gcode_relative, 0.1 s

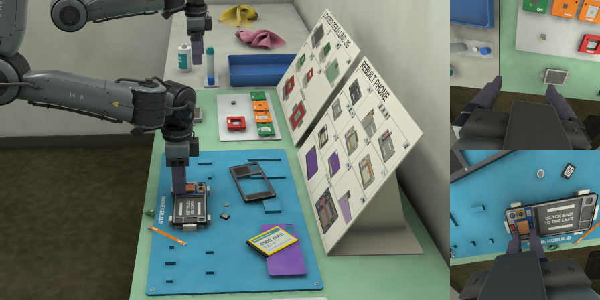R 289 -231 31, 0 0 -100, 1 -100 0, 21. L 330 335 146, 2 -2 -100, -4 -100 2, 94. Base. Camera 358 -1350 706, 3 88 -47, 100 -3 -1

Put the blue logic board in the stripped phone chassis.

T1 G91 G1 X0.0 Y0.0 Z0.0 A0.0 B0.0 C0.0 S25.1
